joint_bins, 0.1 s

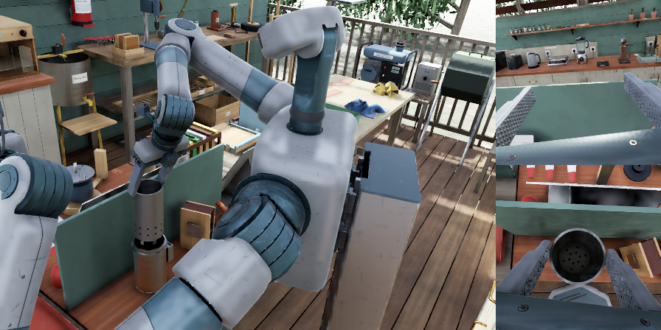R joints 110 19 -98 140 -94 95 145, 442 -92 342, 40 -18 -90, -43 -90 -1, 79. L joints 45 53 5 143 -129 84 38, 568 345 621, 98 -20 -7, -20 -98 3, 128. Torso joints 803. Base. Camera -30 736 918, 22 -85 -47, -96 -29 8

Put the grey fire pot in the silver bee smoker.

125 128 126 129 124 128 130 140 128 128 128 128 128 128 128 255 128 128 128 128
